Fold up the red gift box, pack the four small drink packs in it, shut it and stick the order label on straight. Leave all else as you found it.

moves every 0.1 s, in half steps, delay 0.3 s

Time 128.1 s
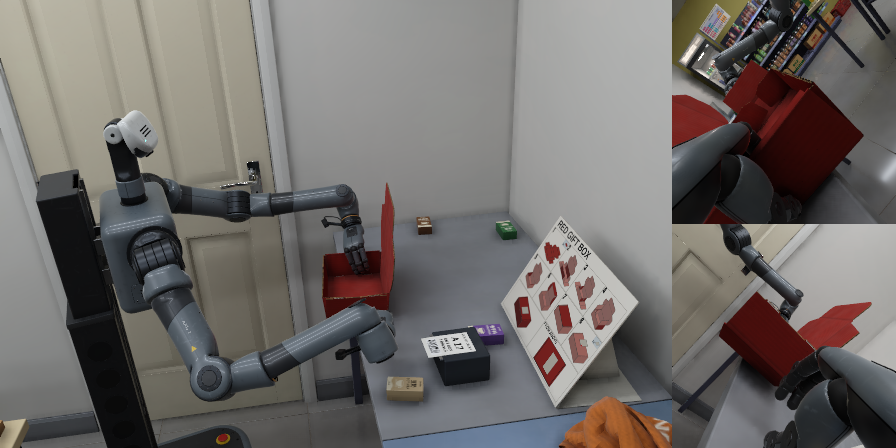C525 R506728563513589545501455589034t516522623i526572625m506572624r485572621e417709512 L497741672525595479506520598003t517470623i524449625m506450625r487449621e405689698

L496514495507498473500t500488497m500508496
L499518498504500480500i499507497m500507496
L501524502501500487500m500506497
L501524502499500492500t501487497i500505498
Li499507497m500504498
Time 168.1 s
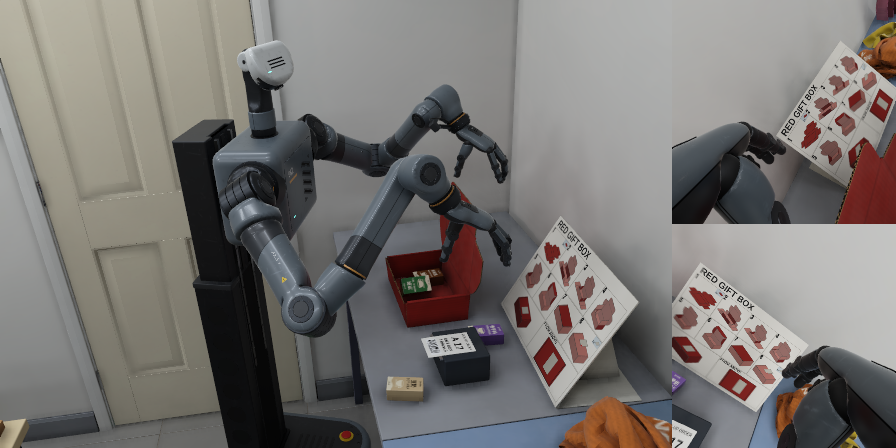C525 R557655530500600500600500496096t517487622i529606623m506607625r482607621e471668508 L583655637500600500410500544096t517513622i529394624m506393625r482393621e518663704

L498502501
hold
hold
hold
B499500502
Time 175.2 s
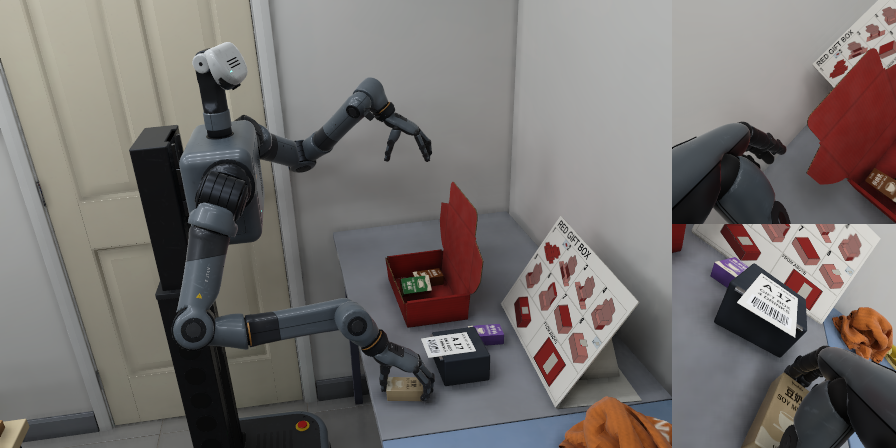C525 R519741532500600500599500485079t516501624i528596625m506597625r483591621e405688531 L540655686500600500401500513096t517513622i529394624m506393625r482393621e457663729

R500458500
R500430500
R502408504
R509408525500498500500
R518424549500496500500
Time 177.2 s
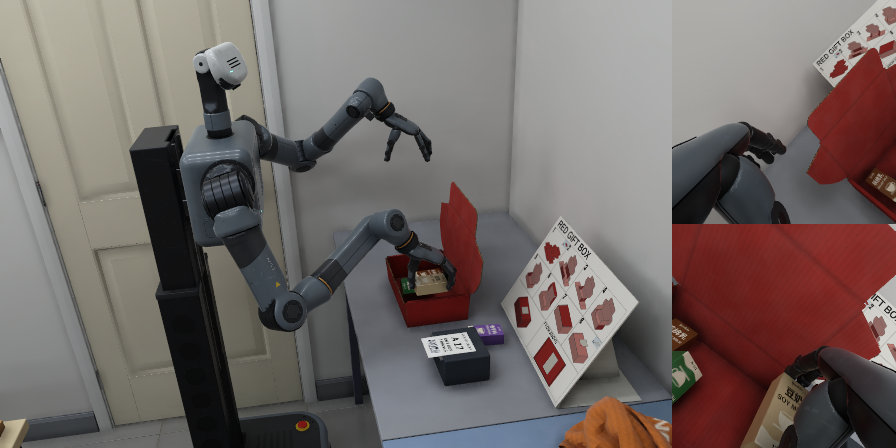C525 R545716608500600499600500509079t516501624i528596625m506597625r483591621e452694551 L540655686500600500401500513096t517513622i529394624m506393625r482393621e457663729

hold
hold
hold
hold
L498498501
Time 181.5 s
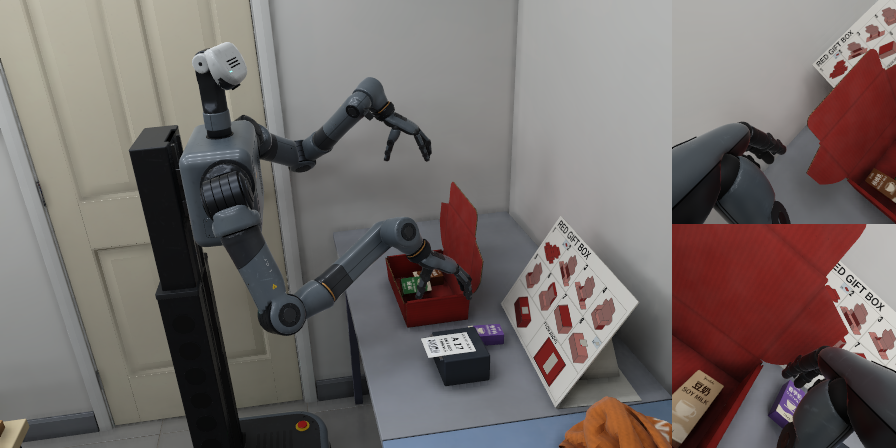C525 R552715588500600499600500506096t517487622i529606623m506607625r482606621e452692545 L540655686500600500401500513096t517513622i529394624m506393625r482393621e457663729

R594516499501504497500
R558508507
R519502507
hold
hold
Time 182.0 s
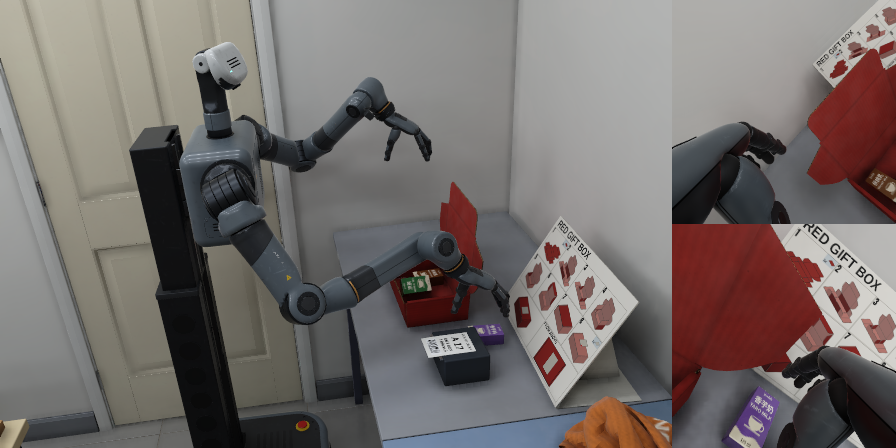C525 R574721578499600500600501500096t517487622i529606623m506607625r482606621e466686546 L540655686500600500401500513096t517513622i529394624m506393625r482393621e457663729

hold
hold
hold
R501500502 L500500500
R500500500
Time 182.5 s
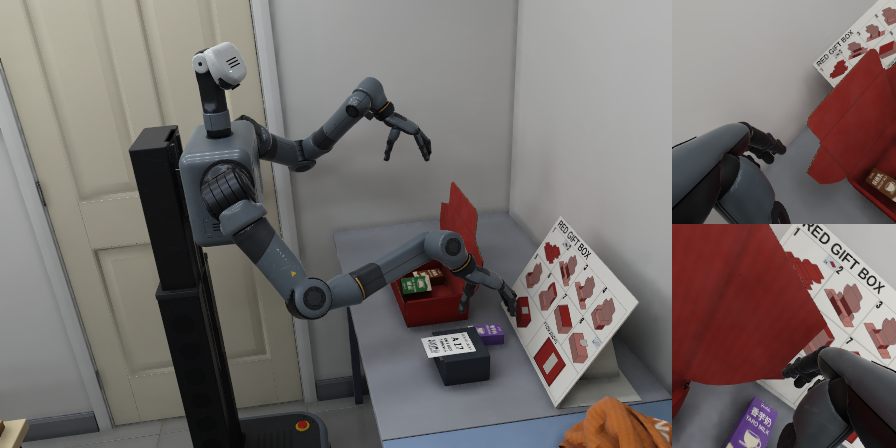C525 R576721578500600500600500500096t517487622i529606623m506607625r482606621e468685547 L540655686500600500401500513096t517513622i529394624m506393625r482393621e457663729

hold
hold
hold
hold
R500532500500504500500
R498562501500508500500
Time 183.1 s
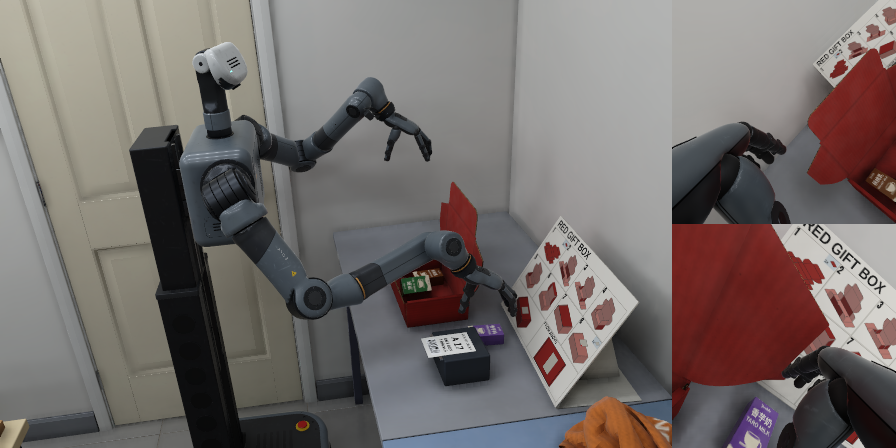C525 R576721579500600500600500500096t517487622i529606623m506607625r482606621e468685547 L540655686500600500401500513096t517513622i529394624m506393625r482393621e457663729

R499570503500508500500
R501562502500506500500
R500556500
R498546501
R498526501
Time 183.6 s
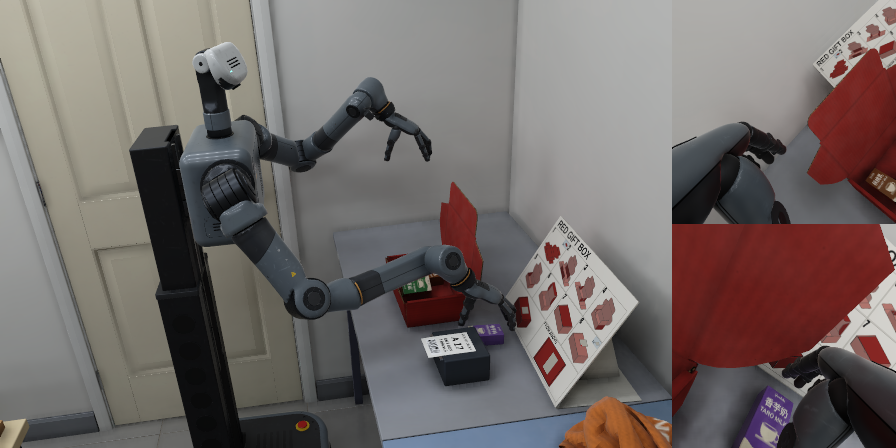C525 R576731579500600500600500496096t517487622i529606623m506607625r482606621e467687550 L540655686500600500401500513096t517513622i529394624m506393625r482393621e457663729

hold
R500500500
Rt500509502i500497501m500497500r500498500
Rt500515502i499492501m500492500r501492500
Rt500517501i499489501m500488500r501489500
Rt500512500i499488500m500488500r501489500
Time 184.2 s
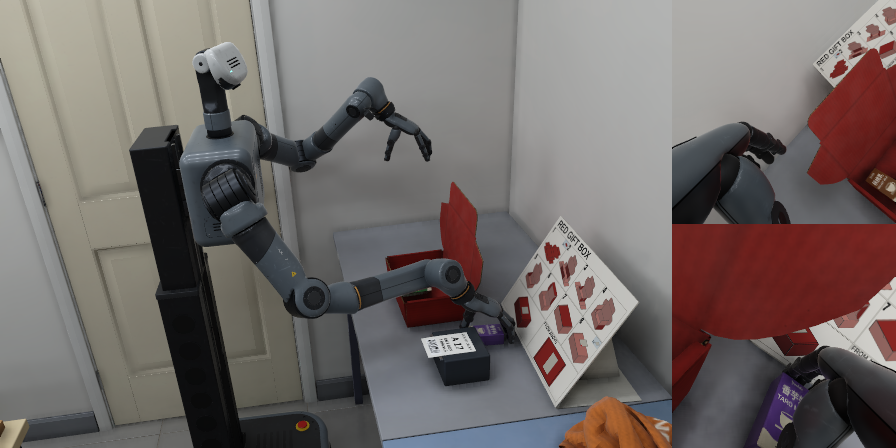C525 R576741579500600500600500494096t517487622i529606623m506607625r482606621e466688552 L540655686500600500401500513096t517513622i529394624m506393625r482393621e457663729

Rt500497500i500501500m500488500r501489500
Rt500508501i500497501m500499500r500497500
Rt500517501i500494502m500499500
Rt501527500i499488501m500499500
Rt501522500m500495500
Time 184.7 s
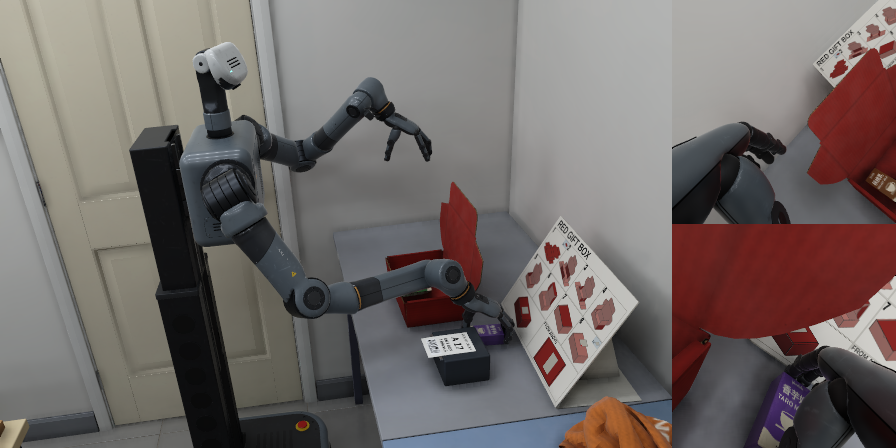C525 R576741579500600500600500494081t517499623i528596624m506596624r483593621e466688552 L540655686500600500401500513096t517513622i529394624m506393625r482393621e457663729

Rt502521500i499487501m500493500r500499500
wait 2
R500496500
R500480500
R500462500
R500438500
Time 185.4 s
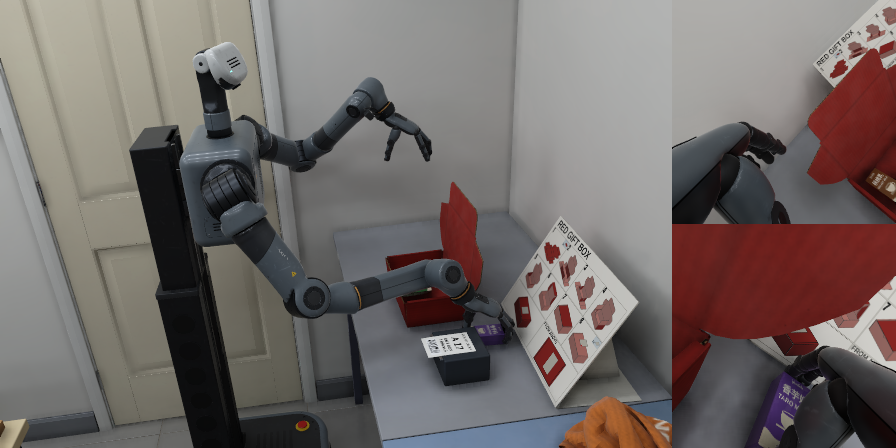C525 R576741579500600500600500494079t516502624i528596625m506598624r483592621e466688552 L540655686500600500401500513096t517513622i529394624m506393625r482393621e457663729

R497420499
R481416497e494496476
R461426500499498498500
R432450509501494497500
R409472526501492497500
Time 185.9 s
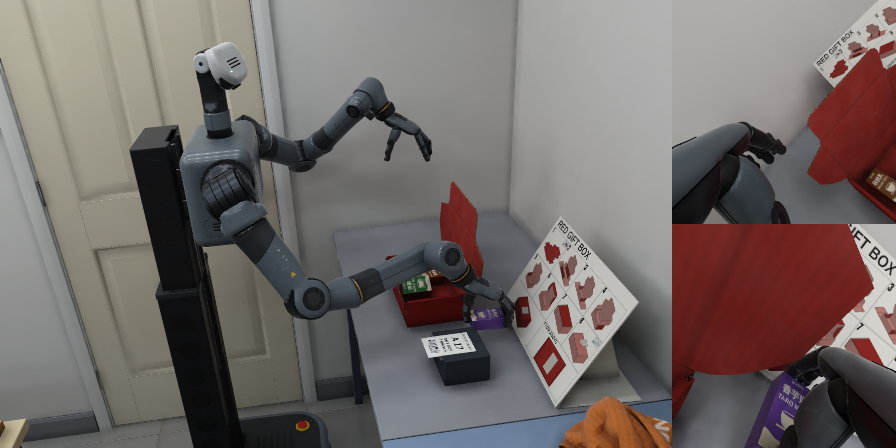C525 R576726579500600500600500494079t516502624i528596625m506598624r483592621e467687550 L540655686500600500401500513096t517513622i529394624m506393625r482393621e457663729

R412484553501490497500t503521500
R428490579500490500500
R448498598500490504500
R466504610500490504500
R479504613500492504500e523504547
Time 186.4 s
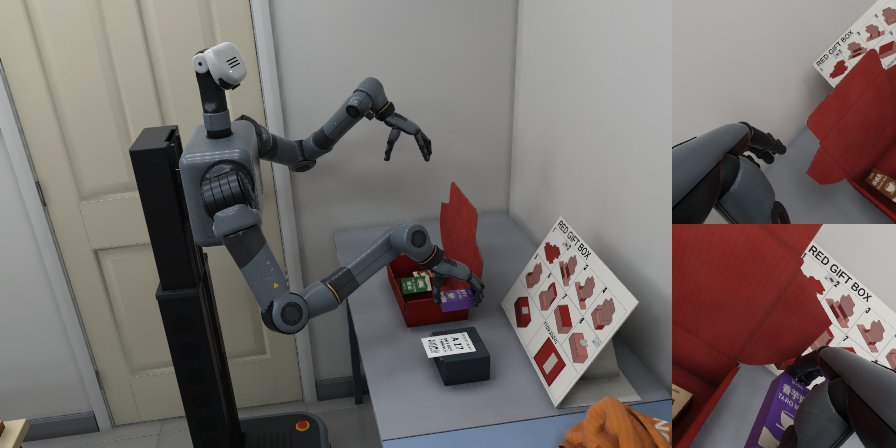C525 R556716586504600501600496501079t517502624i528596625m506598624r483591621e454692545 L540655686500600500401500513096t517513622i529394624m506393625r482393621e457663729

R482504611500492504500
R484504610499492503500e537492543
R487504602500494500500e541486532
R493502562500496500500e526490519
R496500521e508496507
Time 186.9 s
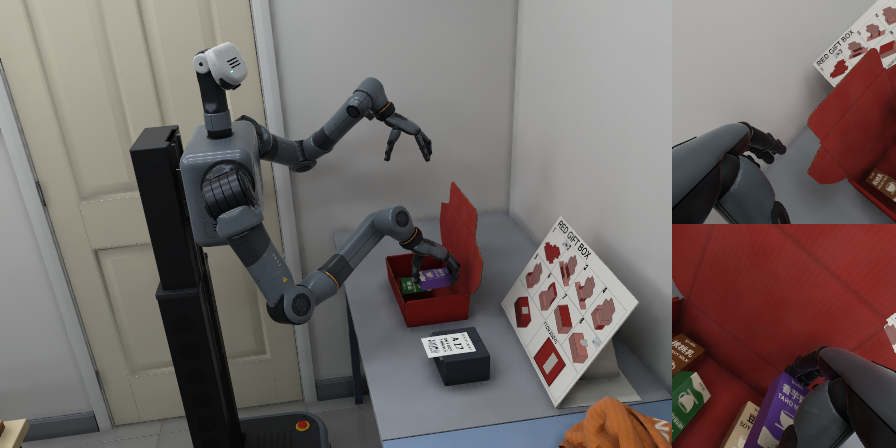C525 R548717616500600500600500509079t517502624i528596625m506598624r483591621e456694556 L540655686500600500401500513096t517513622i529394624m506393625r482393621e457663729

hold
hold
L499500498
L500500500
hold
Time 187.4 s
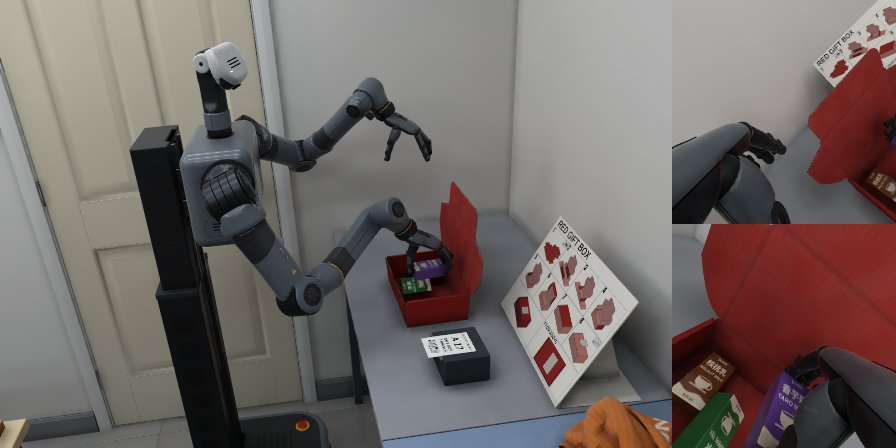C525 R546718627500600500599500511079t517502624i528596625m506598624r483591621e462692561 L540655686500600500401500513096t517513622i529394624m506393625r482393621e457663729

R499498498
L497498499
R499498498
hold
hold
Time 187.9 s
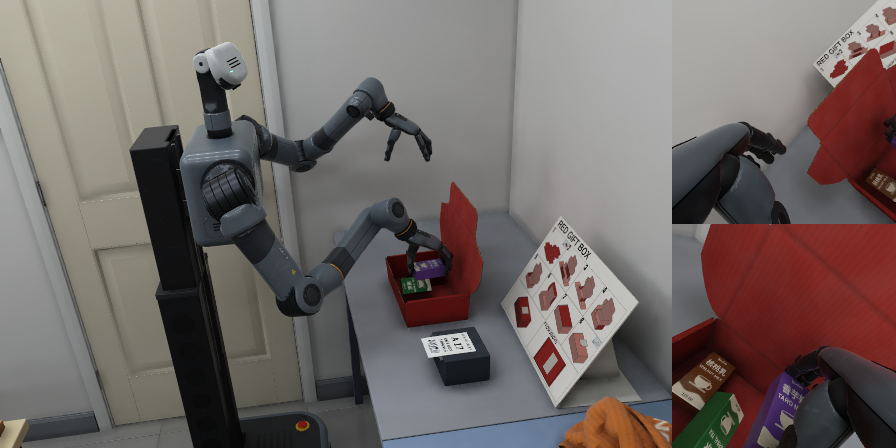C525 R546717627500600500599500511079t517502624i528596625m506598624r483591621e461692561 L540655686500600500401500513096t517513622i529394624m506393625r482393621e457663729

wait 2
R508526499500502500500
R516552497
R513562499
R504560500
R499554498e500500489
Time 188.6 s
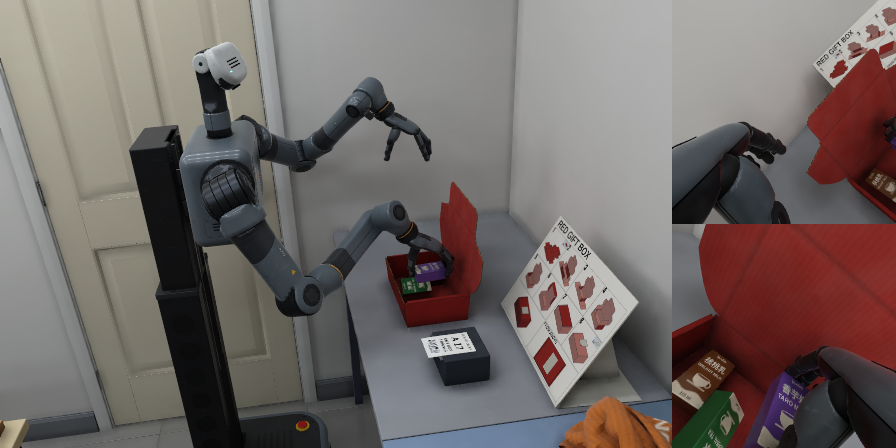C525 R547721627500600500599500510079t517502624i528596625m506598624r483591621e461692561 L540655686500600500401500513096t517513622i529394624m506393625r482393621e457663729

R497544499e503498488
R499540498e499500494
R500538500t502516500i499491501m500495500e502498495
R500524500t501505500i500497500m500498500e506496493
Rt500499500i500501500m500501500r500501500
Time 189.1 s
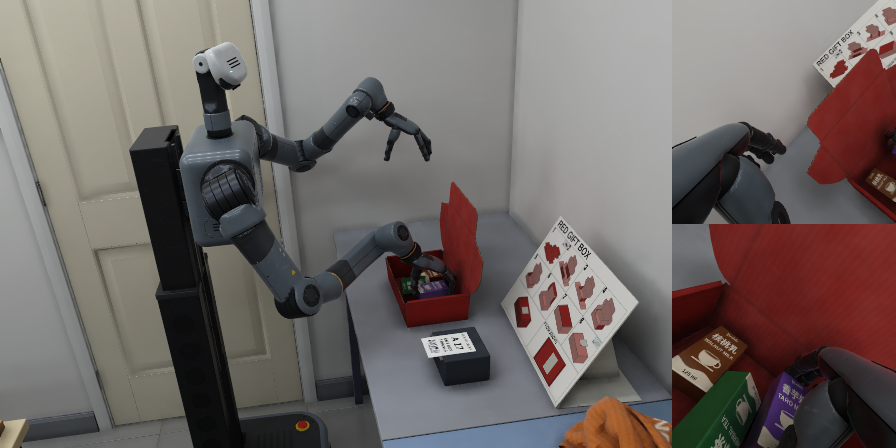C525 R548736627500600500599500511079t517502624i528596625m506598624r483591621e461692560 L540655686500600500401500513096t517513622i529394624m506393625r482393621e457663729

Rt500499500i500501500m500502500r500502500
Rt500499500i500502500m500502500r500503500
Rt500498500i500502500m500503500r500503500
Rt500493500i500505500m500505500r499507500
Rt500491499i500505500m500505500r499508500
Rm500502500r499507500
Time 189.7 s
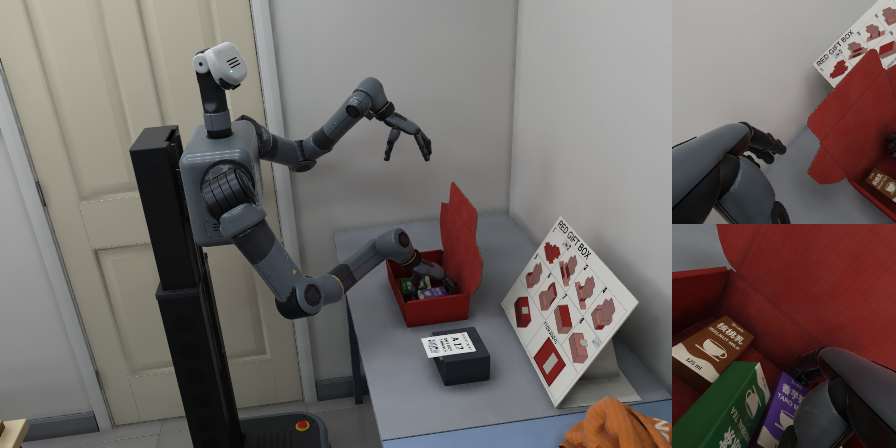C525 R549740627500600500599500511084t517499623i528599624m506600624r483594621e461692559 L540655686500600500401500513096t517513622i529394624m506393625r482393621e457663729

Ri500499500
Rt500499500
Rr500501499
hold
hold
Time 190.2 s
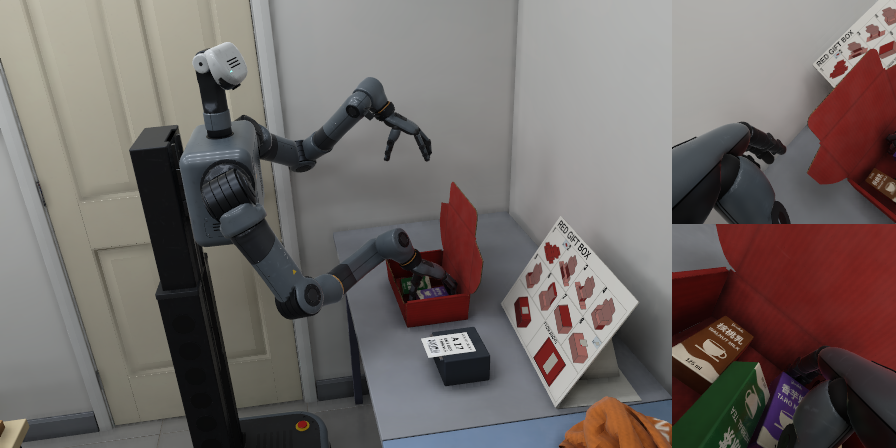C525 R549740627500600500599500511096t517490623i529603624m506604624r482603622e461692559 L540655686500600500401500513096t517513622i529394624m506393625r482393621e457663729

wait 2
R500496500
R500478500
R500456500t500504501i500495501m500496501r500496500
R498436501t500506501i499494501m500494501r501494500
R498428505501500497500t500507500i499493500m500492500r501494500
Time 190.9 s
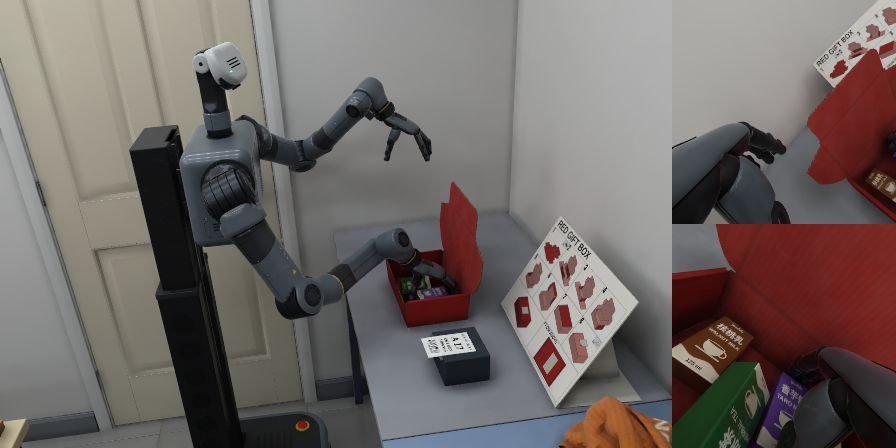C525 R549740627500600500599500511096t517490623i529603624m506604624r482603621e461692559 L540655686500600500401500513096t517513622i529394624m506393625r482393621e457663729

R493438523502500486500t500505500m500491500r501494500
R487456543503500472500t500506500i499494500m500495500r501494500
R483476558502500462500t500505500i499494500m500495500r501494500e484508507
R481492564504498456500t500507500i499494500m500495500r501494500
R481510564504498454500i500495500r501494500
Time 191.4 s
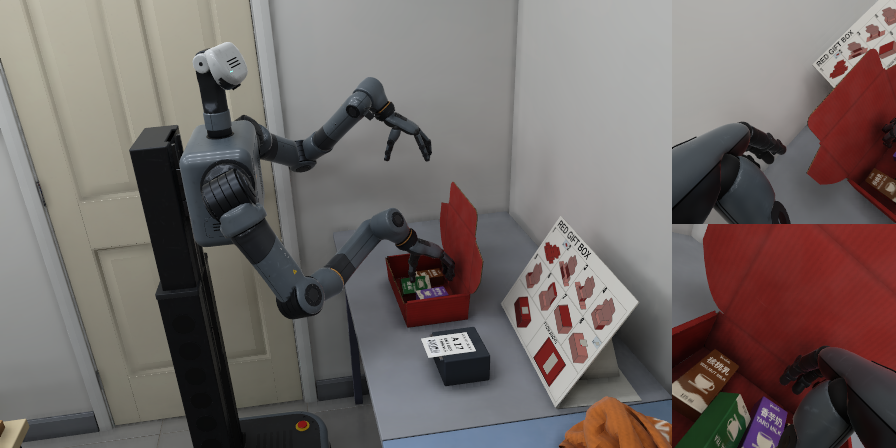C525 R548723630508600501599492510080t517498624i528595624m506594625r483595621e462691559 L540655686500600500401500513096t517513622i529394624m506393625r482393621e457663729

R480520557504498456500t499505500i500495500m500495500r501494500
R486516537503498472500t499500500i500499500m500500499
Rt500506500i500497500m500498499
Rt500501500i500499500m500498500
Rt500504500i500497500m500498500
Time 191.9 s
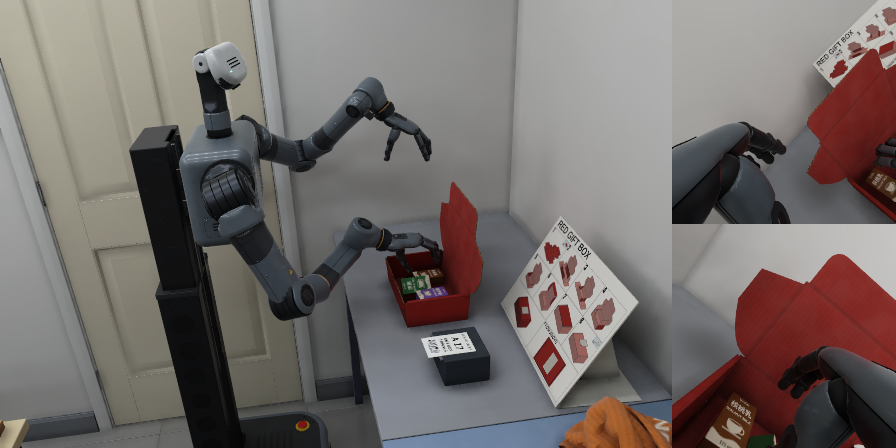C525 R544723646545589505589455510065t517506624i527586625m506588625r484586621e457694562 L540655686500600500401500513096t517513622i529394624m506393625r482393621e457663729

Rt500510500i500493500m500496500
R500500500502500499500t500501500i500501500m500499500
Rt500498500i500502500 L500500500
R500504500
R500508500
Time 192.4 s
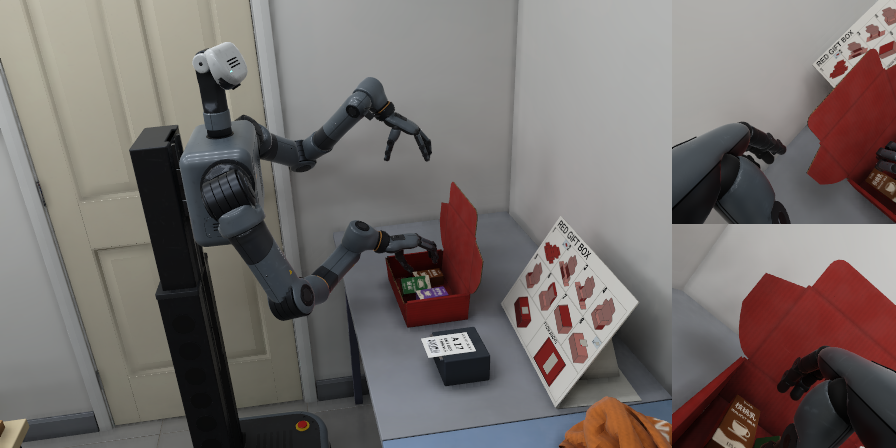C525 R544723646547588505588453510057t517510624i527583625m506586624r484585621e456694563 L540655686500600500401500513096t517513622i529394624m506393625r482393621e457663729

R502510499
R502512499
R503510501
R503510501
R503510501
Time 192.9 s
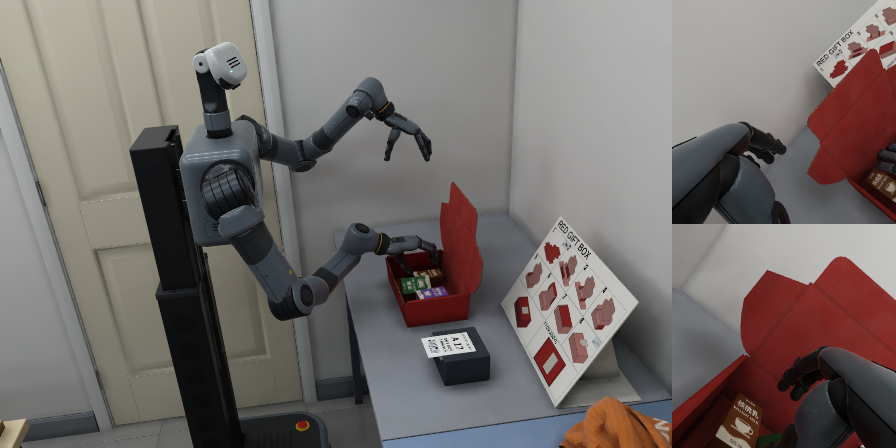C525 R544725646547588505588453510059t517509624i527584625m506585624r484585621e456694563 L540655686500600500401500513096t517513622i529394624m506393625r482393621e457663729

R500512500
R500512500
R500512500
R500512500
R502514499
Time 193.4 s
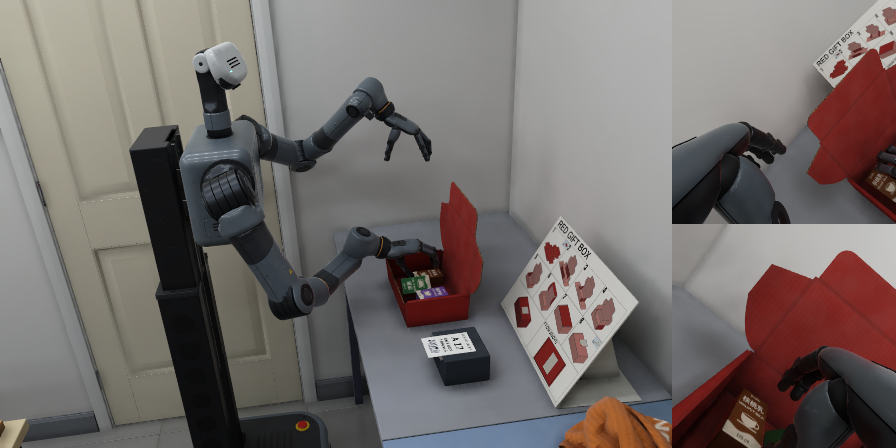C525 R545728647547588506588453510059t517509624i527584625m506585624r484585621e456694563 L540655686500600500401500513096t517513622i529394624m506393625r482393621e457663729

R502516499t499498500
R502512499
R500510500t498498499
R499510503t499499500
R499512503e506498499
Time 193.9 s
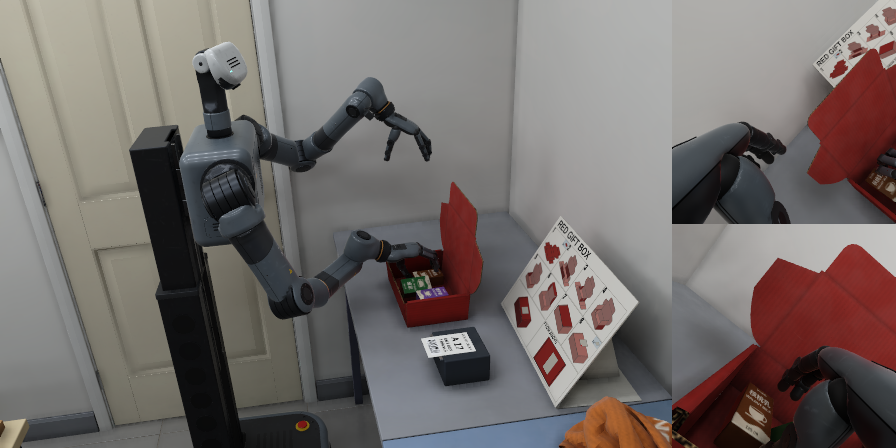C525 R545732647547588505588453510059t517509624i527584625m506585624r484585621e456694564 L540655686500600500401500513096t517513622i529394624m506393625r482393621e457663729

R501510502
R500510500t500501500
R498510501
R498508501
R500504500
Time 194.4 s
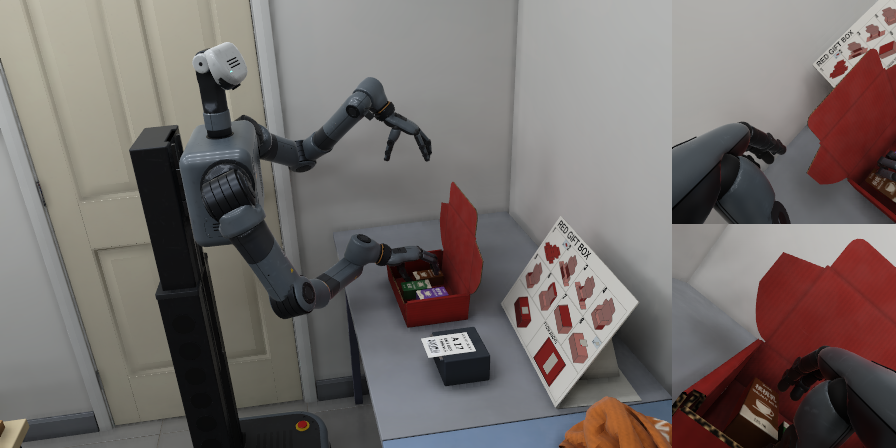C525 R545734648547588506588453510061t516508624i527584625m506585624r484585621e457694564 L540655686500600500401500513096t517513622i529394624m506393625r482393621e457663729

hold
hold
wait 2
R497468503
R494434505
R489412496499500503500e502498486
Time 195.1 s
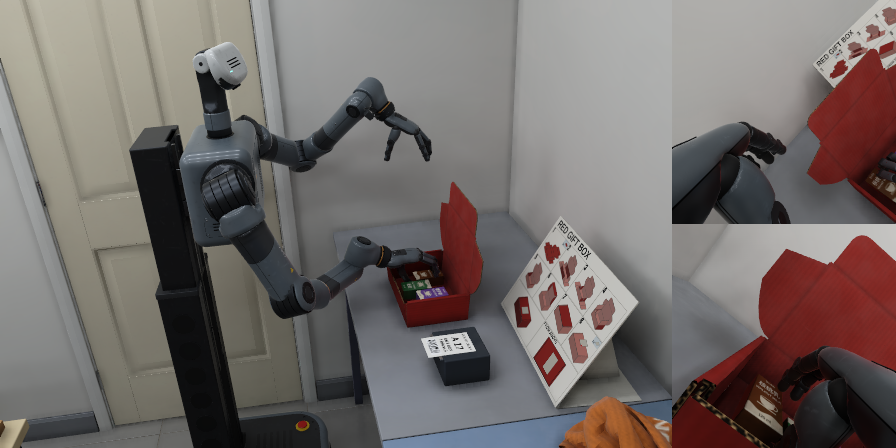C525 R545736648547588505588453510060t517509624i527584625m506585624r484585621e457694565 L540655686500600500401500513096t517513622i529394624m506393625r482393621e457663729

R489402485t500503500i500497500m500497500r500497500e524488470
R500398476498500505500t500505500i500495500m500495500r500495500e532484470
R514400472500498509500r500495500e529484482
R524396470499498512500t500504500i500496500m500495500r500496500e532482492
R527392468498498514500i500498500m500499500e540478502
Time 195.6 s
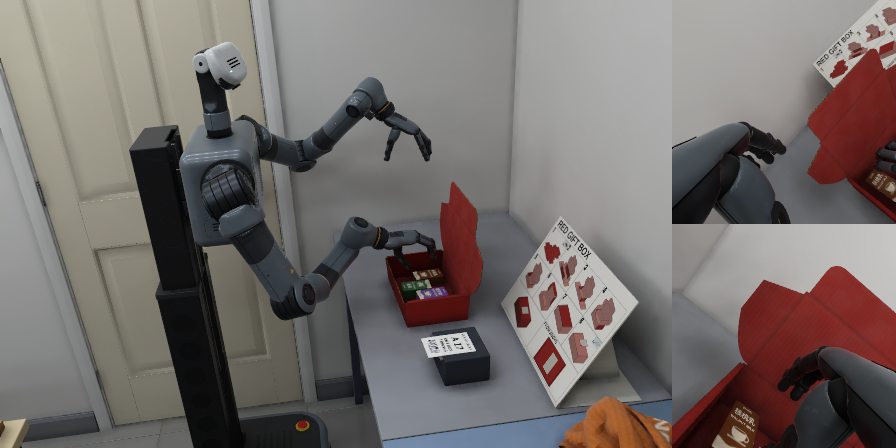C525 R543718647546589506588454510059t516509624i527584625m506585624r484584621e458693561 L540655686500600500401500513096t517513622i529394624m506393625r482393621e457663729

R531392466497498517500t501509499i500495500m500498500e545474508
R534394465497498517500t500501500i500499500m500499500e552468514
R540396462497500517500t500506500i500496500m500497500e558460517
R546400462497502519500t500497500i500501500m500499500
R558408458496502521500t500498500
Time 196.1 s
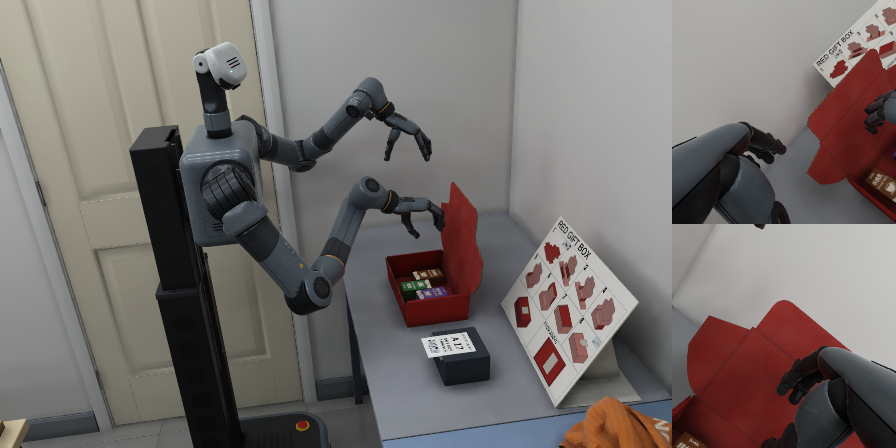C525 R549690638535594505593465512047t517516624i526578625m506579624r485579621e468688559 L540655686500600500401500513096t517513622i529394624m506393625r482393621e457663729

R570420455495502522500i500502500m500501500
R588446456495504524500
R594472460497504523500
R561490475498504514500
R522498490500502504500
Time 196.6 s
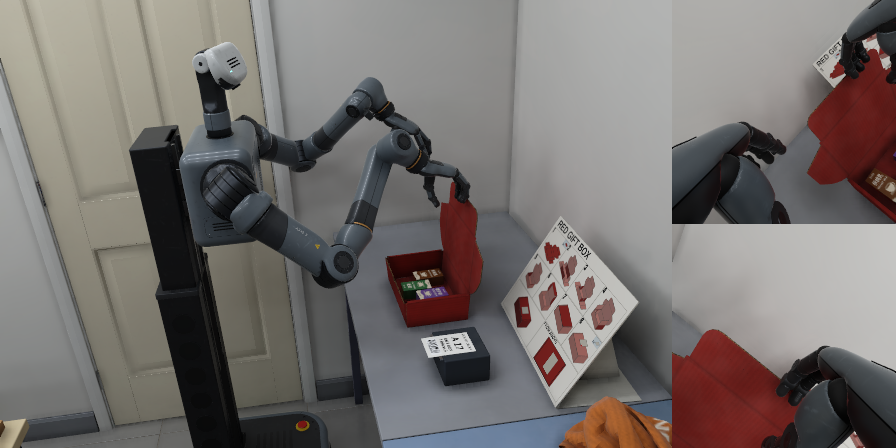C525 R562664627516599502598484513045t517516623i526577625m506577624r485579621e485674566 L540655686500600500401500513096t517513622i529394624m506393625r482393621e457663729

hold
hold
hold
hold
hold
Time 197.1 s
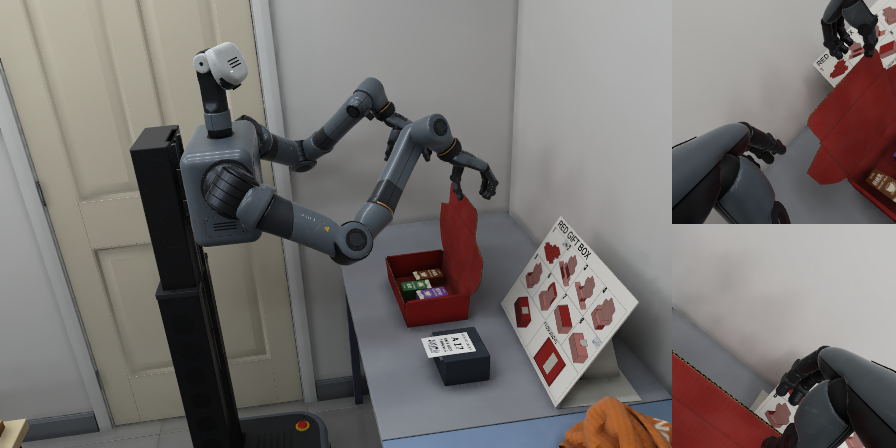C525 R575661622504600501599496511045t517516623i526577625m506578624r485579621e493663569 L540655686500600500401500513096t517513622i529394624m506393625r482393621e457663729

R500502500
hold
hold
hold
hold
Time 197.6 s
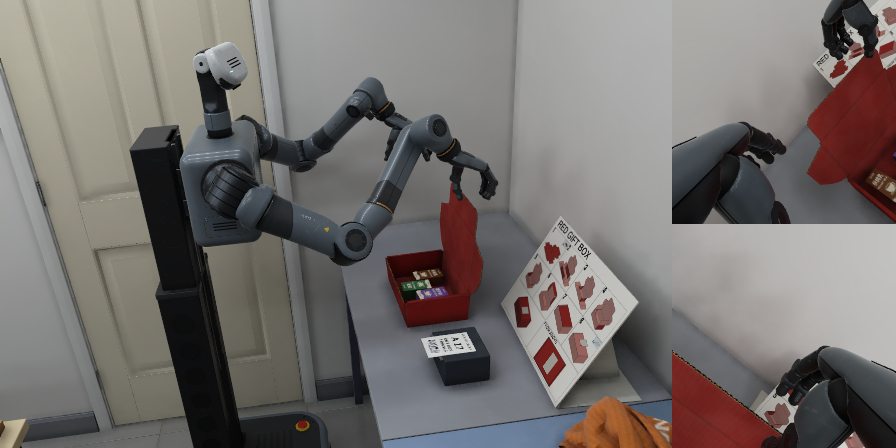C525 R575661622504600501599496511045t517516623i526577625m506578624r485579621e493664569 L540655686500600500401500513096t517513622i529394624m506393625r482393621e457663729

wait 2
R500520500
R500540500
R498550501
R497546499t500503500i500497500m500498500r500498500
R499528498t500505500i500495500m500495500r500495500
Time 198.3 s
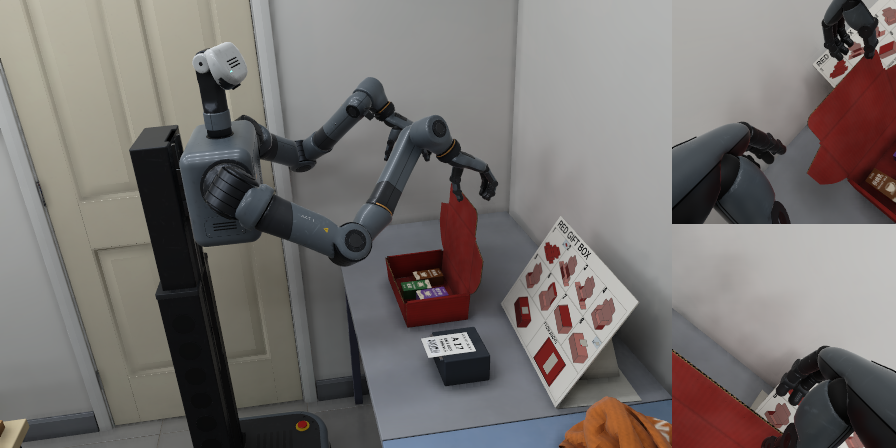C525 R575663622504600501599496511045t517516623i526577625m506578624r485579621e492664569 L540655686500600500401500513096t517513622i529394624m506393625r482393621e457663729

R500508500t500505500
Rt500504500i500495500m500495500r500495500
Rt500504500i500495500m500495500r500496500
Ri500495500m500495500r500496500
Rt500504500i500495500m500495500r500496500
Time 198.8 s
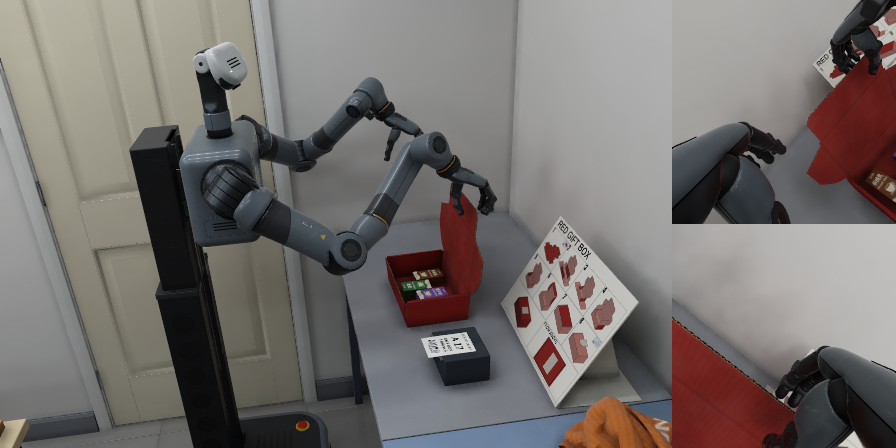C525 R575672622504600500599496511039t517519623i526574625m506575624r485576621e489669567 L540655686500600500401500513096t517513622i529394624m506393625r482393621e457663729

Rt500504500i500495500m500495500r500496500
Rt500504500i500495500m500495500r500496500
Rt500504500i500495500m500495500r500496500
Rt500504500i500495500m500495500r500496500
Rt500504500i500495500m500495500r500496500
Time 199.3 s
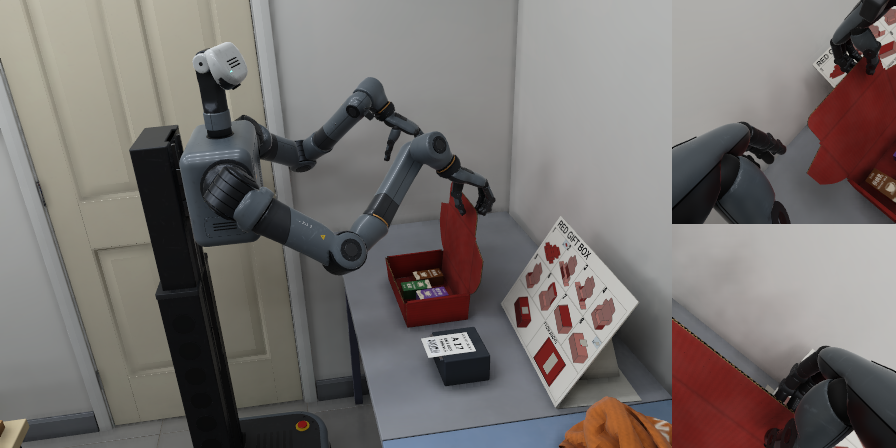C525 R575672622504600500599496511025t517525624i525566625m506567624r485569621e489669568 L540655686500600500401500513096t517513622i529394624m506393625r482393621e457663729

Rt500504500i499495500m500495500r500496500
Rt500505500i499495500m500495500r500496500
Rt500505500i499494500m500495500r500496500
Rt500505500i499494500m500495500r500496500
Rt500505500m500495500r500496500
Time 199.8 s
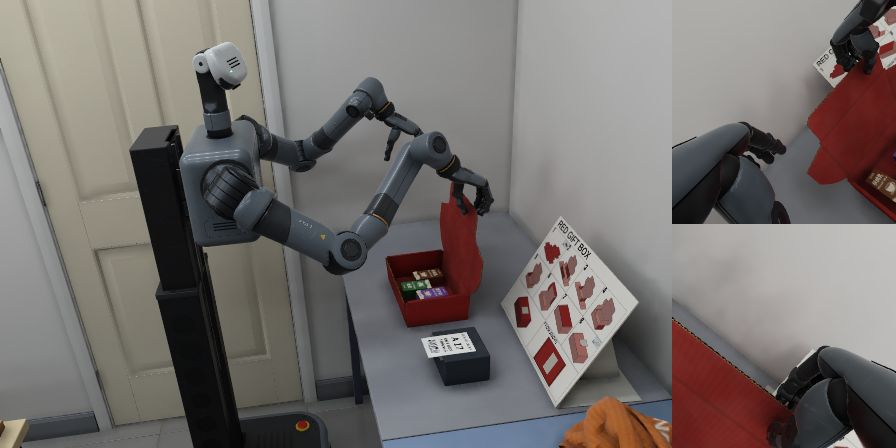C525 R575672622504600501599496511013t517530624i525559625m506560624r486563621e489669568 L540655686500600500401500513096t517513622i529394624m506393625r482393621e457663729

Rt500505500r500496500
Rt500503499i500496499m500500499r501493500
Rt501509496i499493497m500499498r501491500
Rt502514494i499490495m500497497
Rt502516494m500496498r500498499
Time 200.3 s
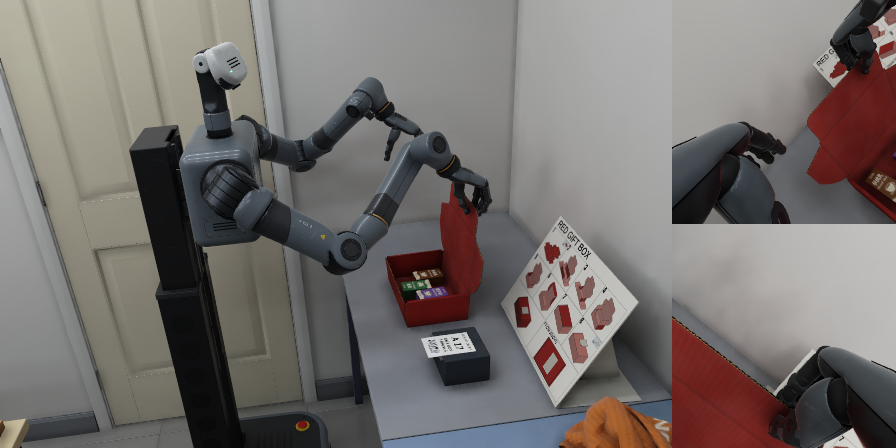C525 R575672622504600501599496511001t517536624i524553625m506553625r486557621e489669568 L540655686500600500401500513096t517513622i529394624m506393625r482393621e457663729

R500500500501500497500m500497499r500497498
R502502499502500479500i499491497r500496498
R502508499504500461500r500497499e467538462
R493514499505500454500
R484522498505500454500
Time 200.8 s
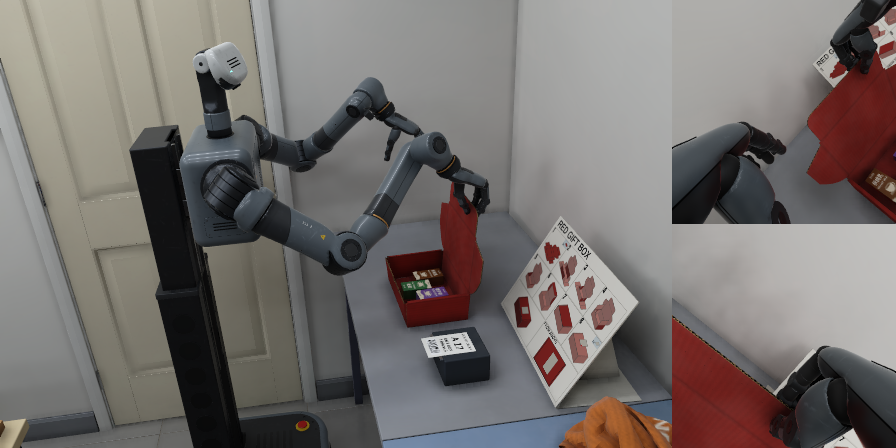C525 R575672622505600501599495511000t517537623i524551624m506552623r487552621e489669567 L540655686500600500401500513096t517513622i529394624m506393625r482393621e457663729

R479532498505500454500
R481542497504500454500 L504504500498496501500t500491502i499506501m500503500r500503500
R484552498504500456500 L518522501490476498500t500485502i499512501m500509500r501508500
R488558499506500455500 L532540503481456493500t500482502i499514501m500512500r501512500
R490562498505500454500e432536480 L539552504474450486500t500487500i499512500m500511500r501511500
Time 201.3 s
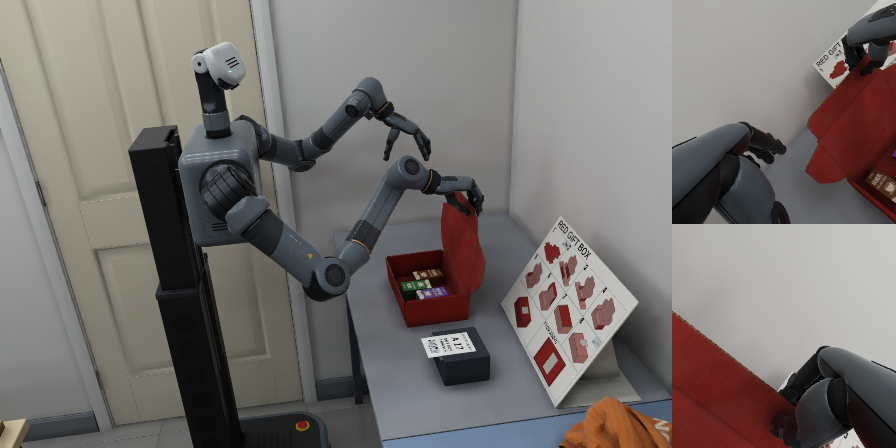C525 R574672622545589505588454510000t517538623i524553625m506553624r487553622e477681557 L539655686500600500401500513096t517513622i529394624m506393625r482393621e457663729

R488560499504502454500e444526484 L541558503470454476500t500489500i499512500m500511500r501511500
R488556497504500456500e460514485 L541564503464460470500t500488500i499511500m500512500r501512500
R488554497504500456500e484500479 L541568508459466468500t500491500i499510500m500512500r501512500
R488552499504500456500 L543572511454478475500i500505500m500512500r501511500
R492546497505498458500t501511497i499491497m500496499r500497499 L543572513448492482500i500504500m500505500r500505500
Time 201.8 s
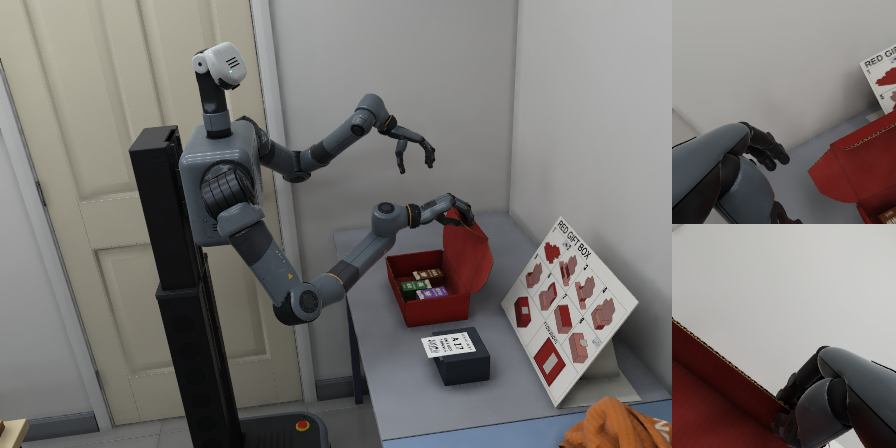C525 R570681621579560508560420506000t517539622i524554626m506554625r487554622e460691550 L547665686514598483403510477066t517493624i527413625m506407625r483408621e451672725

R495526498502498475500t500504499i500497499m500499500r500499500 L542566516447508493500t500502500i500501500m500500499r500504500
R497502499499498494500t500500499i500500499m500500499r500501500 L537558518449520503500t500497500i500504500m500500499
R497486499t500499499i500500499m500501499 L529544515453526508500t500499500i500501500m500503500
R492480497501500502500t500501500i500499500m500499500r500499500 L522534514458528510500t500496499i500503499m500502500
R471470485t501500500i500499500m500500501r500500499 L522528514464534512500t500501500i500499500m500502501
